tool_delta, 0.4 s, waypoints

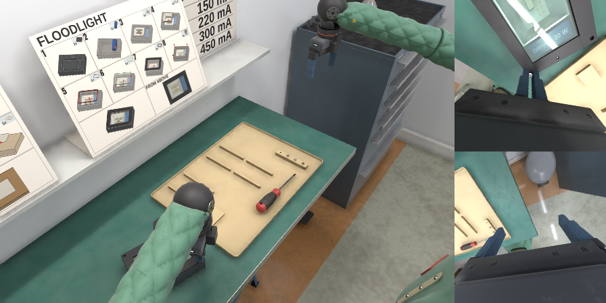R 314 628 1098, 0 100 0, 75 0 67, 110. L -83 801 484, 0 100 0, 20 0 98, 8. Camera 863, -1 68 74, 100 2 0

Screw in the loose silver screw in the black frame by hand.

R500500499 L500500500500500600497
